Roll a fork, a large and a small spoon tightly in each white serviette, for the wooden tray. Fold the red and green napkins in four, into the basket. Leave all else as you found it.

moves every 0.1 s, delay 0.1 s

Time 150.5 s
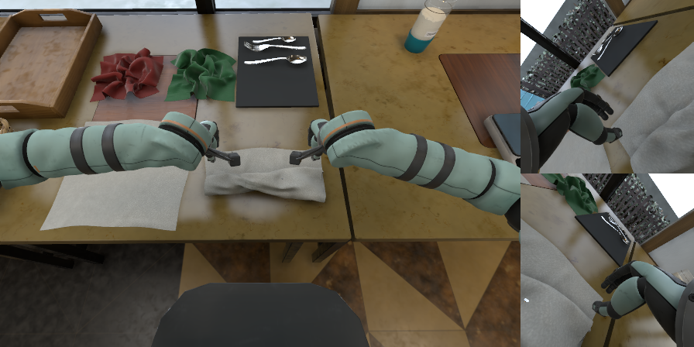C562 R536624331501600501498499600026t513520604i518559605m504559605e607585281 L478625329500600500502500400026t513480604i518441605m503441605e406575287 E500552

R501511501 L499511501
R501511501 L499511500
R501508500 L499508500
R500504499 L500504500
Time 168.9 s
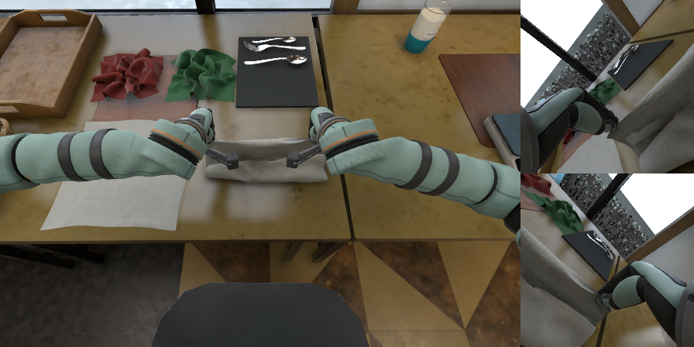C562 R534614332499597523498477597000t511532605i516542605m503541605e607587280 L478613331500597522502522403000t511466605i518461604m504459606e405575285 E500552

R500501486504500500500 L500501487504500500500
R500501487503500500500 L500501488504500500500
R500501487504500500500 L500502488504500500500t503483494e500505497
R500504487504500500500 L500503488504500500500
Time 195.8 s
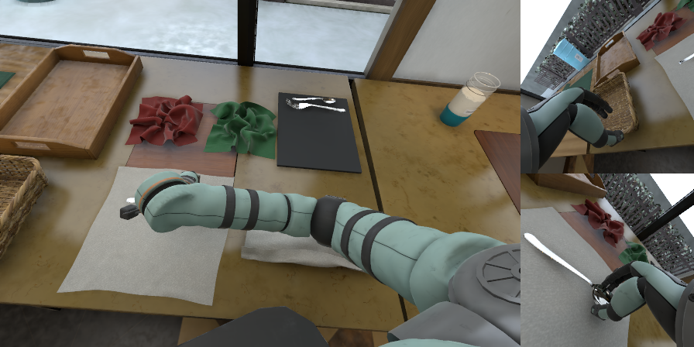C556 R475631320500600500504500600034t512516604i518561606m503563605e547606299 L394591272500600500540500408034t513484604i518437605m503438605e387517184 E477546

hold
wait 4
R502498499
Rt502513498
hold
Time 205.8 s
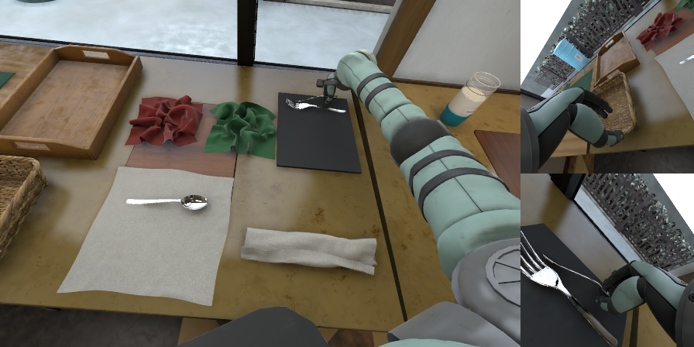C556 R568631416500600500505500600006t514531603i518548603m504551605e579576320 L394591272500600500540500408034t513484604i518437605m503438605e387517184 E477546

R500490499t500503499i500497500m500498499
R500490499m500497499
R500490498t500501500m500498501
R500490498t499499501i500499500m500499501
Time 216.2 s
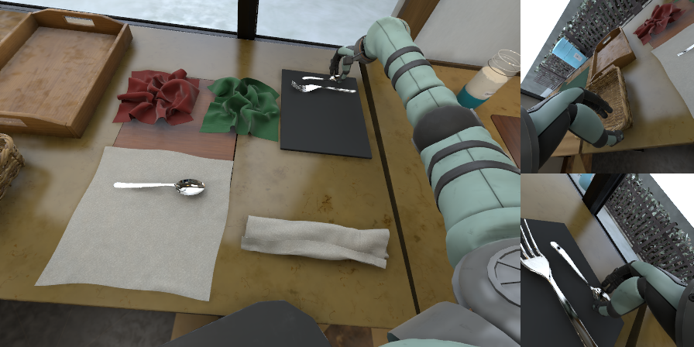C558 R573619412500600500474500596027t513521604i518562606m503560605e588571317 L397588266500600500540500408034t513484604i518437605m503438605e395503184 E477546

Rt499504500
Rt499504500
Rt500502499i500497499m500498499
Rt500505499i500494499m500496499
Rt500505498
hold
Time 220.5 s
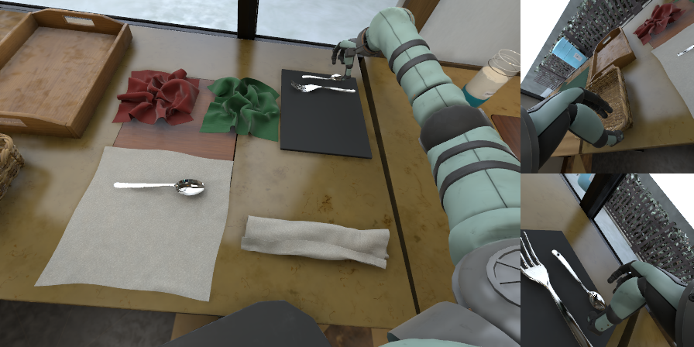C559 R572614411500600500475500597034t513507595i513572596m505536562e590570316 L397588266500600500540500408034t513484604i518437605m503438605e395502183 E477546

R497499498t500510495i501490496
R497499498500501500500t501510498i501490499
R498499498500502500500t501512499i501488500
R498499498t501509500i501495500
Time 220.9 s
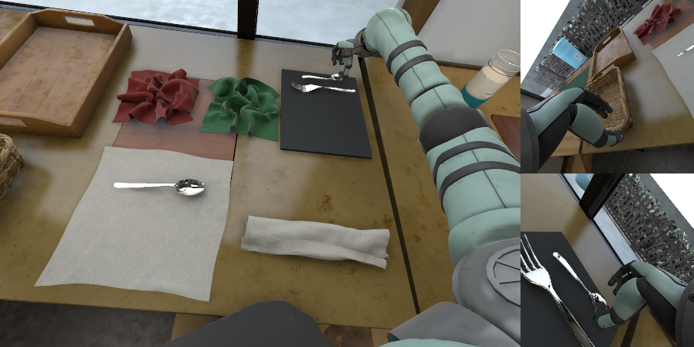C559 R571614411500600499478500597016t514519590i514559591m505536562e590570316 L397588266500600500540500408034t513484604i518437605m503438605e395502183 E477546

R497499498501501500500i501495500
R497499499501501500500t500502500i500499500
R498499499500502500500t499494500i500496499
R498499498t500496500i500499500
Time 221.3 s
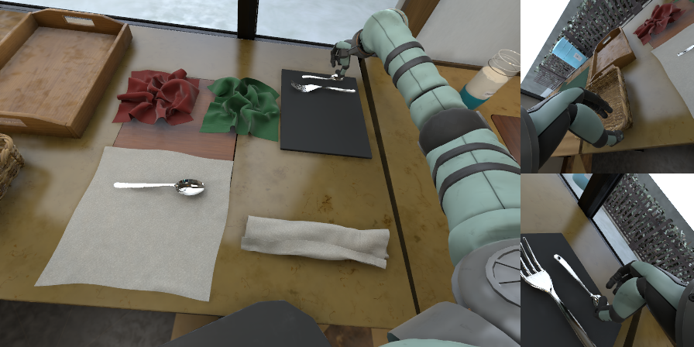C559 R570614411500600500480500598009t514524590i515555591m505536562e590571316 L397588266500600500540500408034t513484604i518437605m503438605e395502183 E477546

R498498498500501500500t500499500
R498498498500502500500t500503499i500499499
R497499498t500502500i500499500
R497499498500501500500
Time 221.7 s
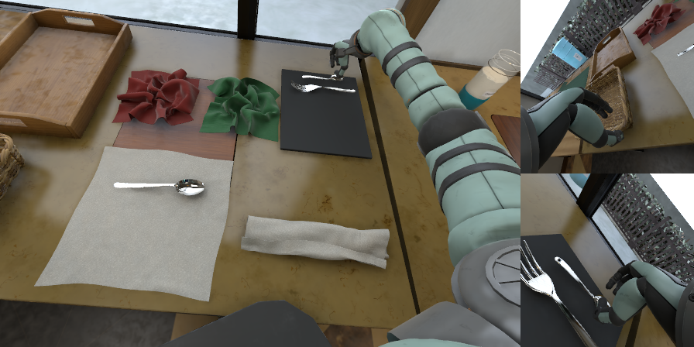C559 R569615410500600500482500598009t514523590i515554591m505536562e590571316 L397588266500600500540500408034t513484604i518437605m503438605e395502183 E477546

R498499499500501500500t500502499i500497499m500500499
R498499499500502500500t500501500i500499500m500501500
R498499498t500503499i500498499m500500499
Rt501501501i500502501m500500501
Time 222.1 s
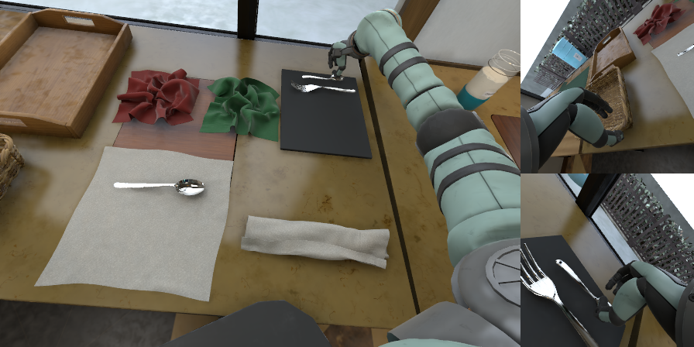C559 R568615410500600500484500599007t514525590i515552591m505537562e589572316 L397588266500600500540500408034t513484604i518437605m503438605e395502183 E477546

R500498498
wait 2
R500498499
R499500499
R499503499
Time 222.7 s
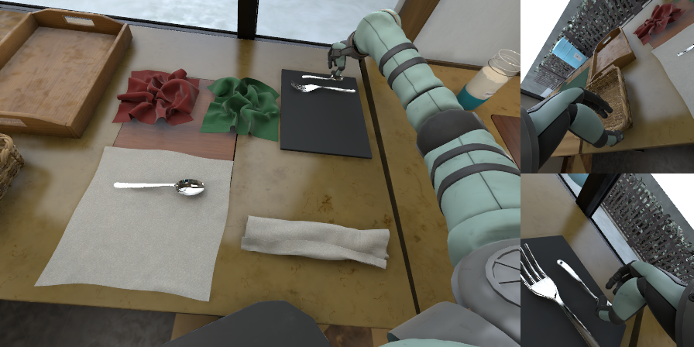C559 R568615410500600500484500599007t515525591i515554592m505536562e589572316 L397588266500600500540500408034t513484604i518437605m503438605e395502183 E477546

R500504498
R500504498
R500504499
R500504499
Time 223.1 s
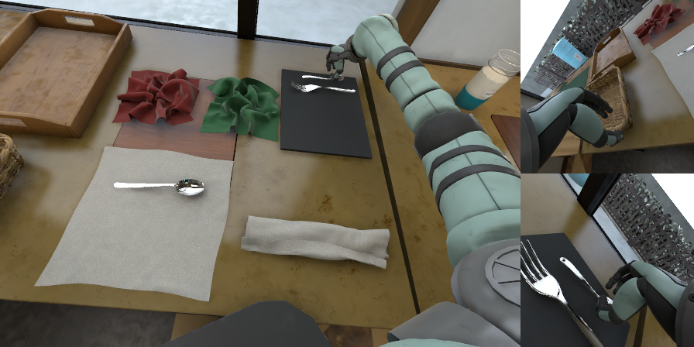C559 R568618410500600500484500599007t515525591i515554592m505536562e589573316 L397588266500600500540500408034t513484604i518437605m503438605e395502183 E477546

R499503498
R499502498
R500501499
R500501499
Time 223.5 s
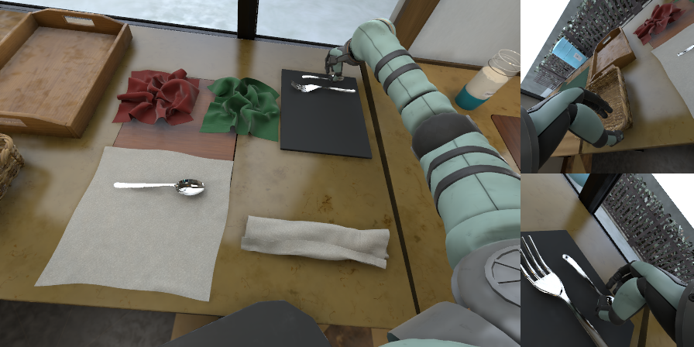C559 R567620410500600500484500599007t515525591i515554592m505536562e588573316 L397588266500600500540500408034t513484604i518437605m503438605e395502183 E477546

R500501498
R501501498
R501500499
R500499499
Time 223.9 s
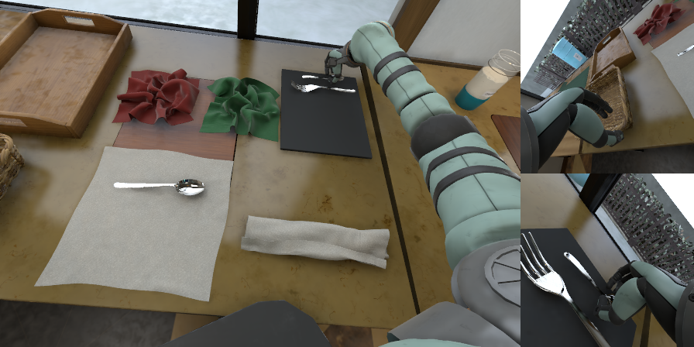C559 R568621410500600500484500599007t515525591i515554592m505536562e588574316 L397588266500600500540500408034t513484604i518437605m503438605e395502183 E477546

hold
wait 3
R500499498
hold
hold
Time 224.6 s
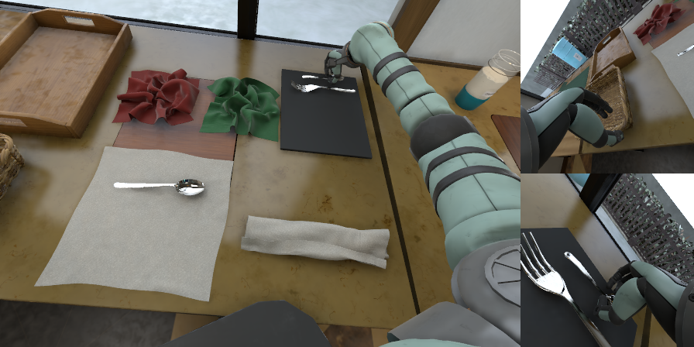C559 R567621410500600500484500599007t515525591i515554592m505536562e588574315 L397588266500600500540500408034t513484604i518437605m503438605e395502183 E477546

hold
hold
R501499499
hold
R500499499
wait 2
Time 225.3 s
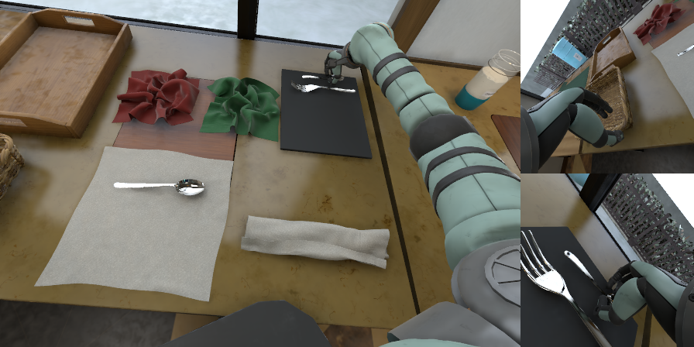C559 R568622410500600500484500599007t515525591i515554592m505536562e588574316 L397588266500600500540500408034t513484604i518437605m503438605e395502183 E477546

hold
Rt499504500i500495500
hold
Rt500504500i501495500
Rt500503500i500495500
Ri500495500
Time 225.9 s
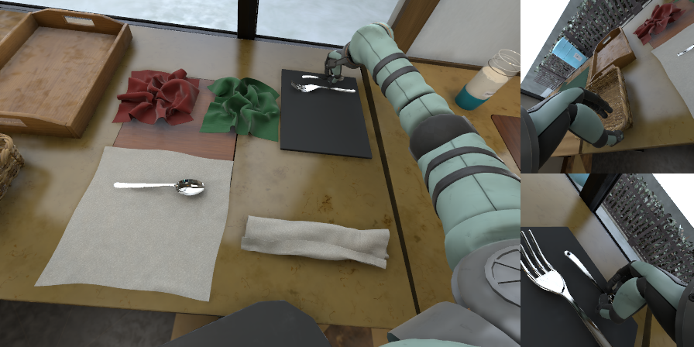C559 R568622410500600500484500599001t514529591i515549592m505536562e588574316 L397588266500600500540500408034t513484604i518437605m503438605e395502183 E477546

Rt500502500i500495500
Rt500503500i501495500
R500499498t500504499
Rt500500499i500499499
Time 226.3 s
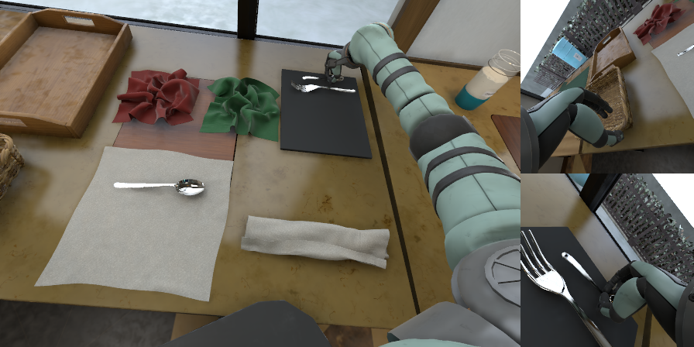C559 R567622410500600500484500599000t514531591i516544592m505536562e588574315 L397588266500600500540500408034t513484604i518437605m503438605e395502183 E477546

Rt500502498i500498498m500500499
R500500499t501504498i501495497m500500497
hold
Rt501503499i501497498m500500497
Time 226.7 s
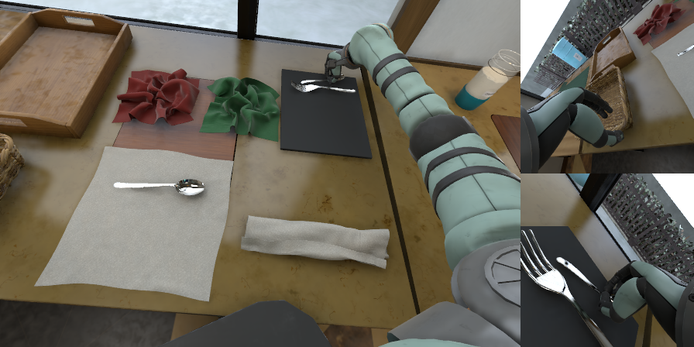C559 R567622410500600500484500599000t515533590i516542591m505537561e587574316 L397588266500600500540500408034t513484604i518437605m503438605e395502183 E477546

R500500498i500498499m500500497
Rt500501500
R500499499
hold
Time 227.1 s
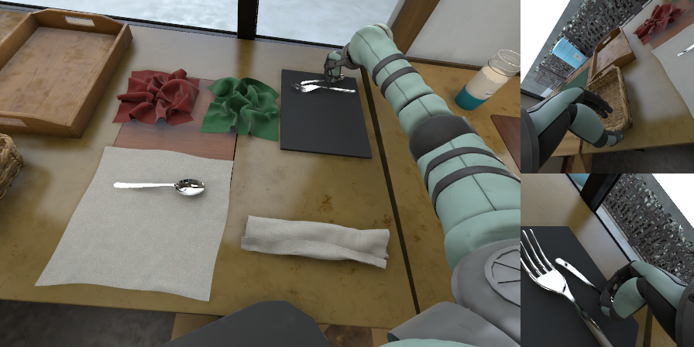C558 R567622410500600500484500599000t515533590i516542591m505537557e587574316 L397588266500600500540500408034t513484604i518437605m503438605e395503184 E477546

Rt500502500
Rt500502499m500500499
Rt501503499i501497498
Ri501496498m500501498
R501497499501501500500
R501493498
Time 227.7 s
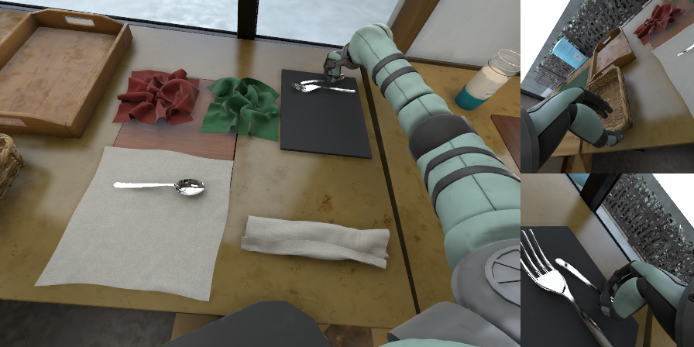C559 R567622410500600500484500599000t515533590i517542591m505537555e588574315 L397588266500600500540500408034t513484604i518437605m503438605e395503183 E477546

R500490498m500500499
R500489499
R500489499
R500489498
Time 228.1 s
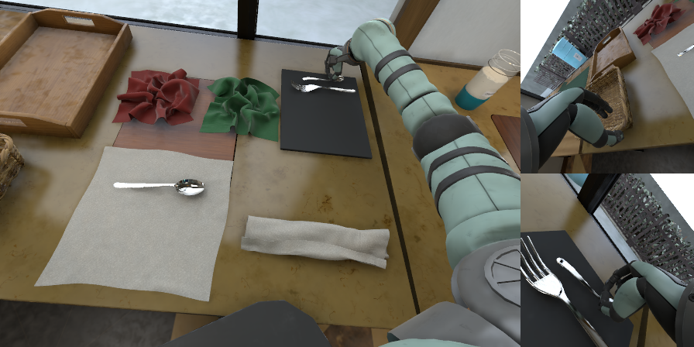C559 R567618410500600501485499599000t515533590i517542591m505537555e589573315 L397588266500600500540500408034t513484604i518437605m503438605e395502183 E477546

R500491498
hold
Rt500502499i499498499
Rm500500501
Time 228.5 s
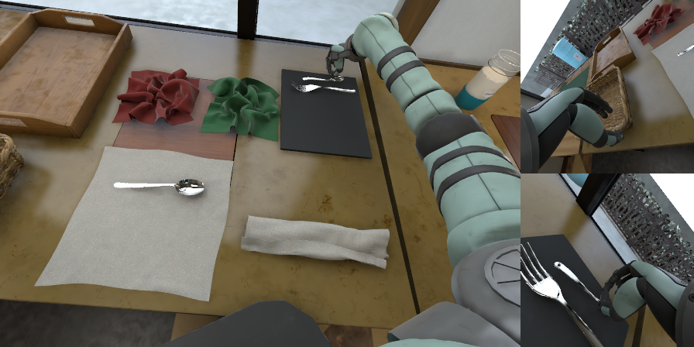C559 R567616410500600500485500599000t515533590i517542591m505537555e590573315 L397588266500600500540500408034t513484604i518437605m503438605e395502183 E477546

R500498499i500498499m500500502
R497497498
R490494496500498500500t500502499
R486493494500497500500
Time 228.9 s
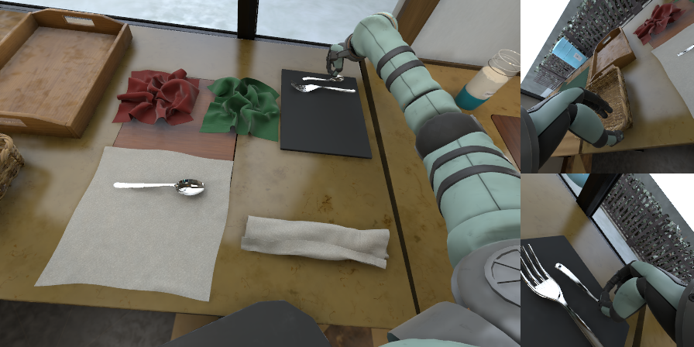C559 R565616409500600500483500599000t514533590i516542592m505537556e589573315 L397588266500600500540500408034t513484604i518437605m503438605e395502183 E477546

R484493494500496500500
R484493494500496500500i500499498
R485493494499496500500m500500501
R485493494499496500500t500501499i500499499
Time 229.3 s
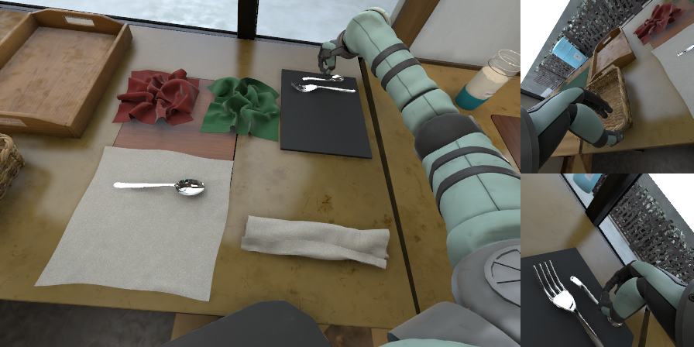C559 R559613407500600500478500597000t514533590i516542591m505537557e589573315 L397588266500600500540500408034t513484604i518437605m503438605e395502183 E477546

R484492494500496500500
R488493495
R495496497
hold
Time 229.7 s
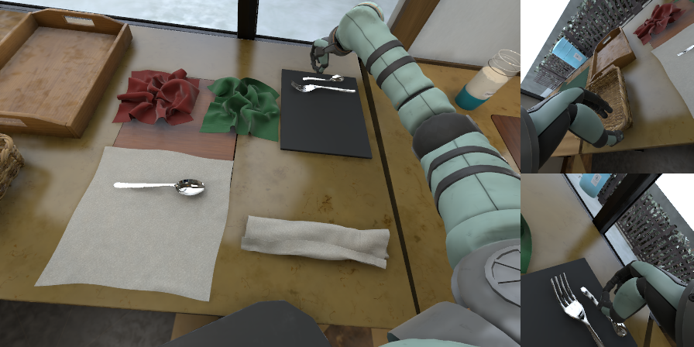C559 R554611406500600500474500597000t514533590i516543591m505537557e589573316 L397588266500600500540500408034t513484604i518437605m503438605e395502183 E477546

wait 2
Rt501502500i501498499
Rt501501501i500499501m500499501
Rt501494508i498509510m500498509
Rt499479514i498527515m499508530
Rt498466513i500537512m497532544
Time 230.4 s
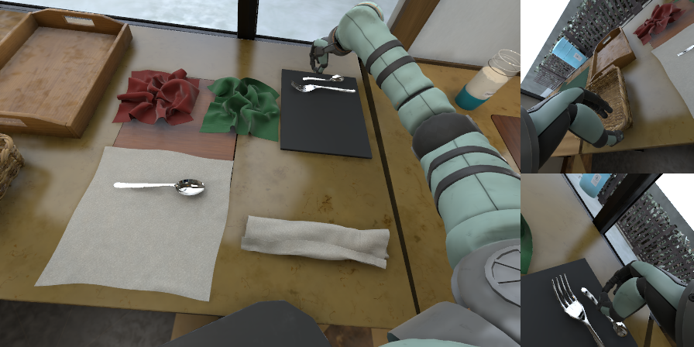C559 R554611406500600500474500597005t515526598i514553602m505535569e589573316 L397588266500600500540500408034t513484604i518437605m503438605e395502183 E477546

Rt498467507i502533504m498552537
Rt500477501i503521498m499546519
Rt500488498i503510497m500526503
Rt500493498m500510499
